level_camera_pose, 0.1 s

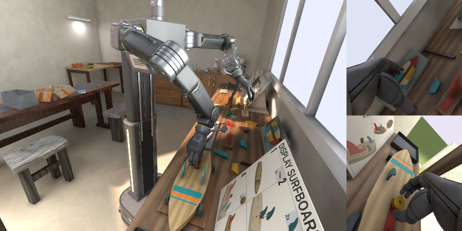R 108 439 568, 1 100 0, -59 0 -81, 34, tips 13 16 104, 20 62 105, 5 63 106, -8 34 52, -18 33 47. L 370 257 873, -1 100 0, -76 -1 65, 81, tips 13 10 103, 18 -89 104, 3 -90 105, -11 -90 102, -24 -88 86. Base. Camera 517, 1 39 92, 100 -2 0
R527610392501600500441500419034t500500500i500500500m500500500r500500500l500500500 L592564468499600500424499565081t500500500i500500500m500500500r500500500l500500500 B500500500

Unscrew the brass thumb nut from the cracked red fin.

R527609392500600499405500470034r500500502l500500502
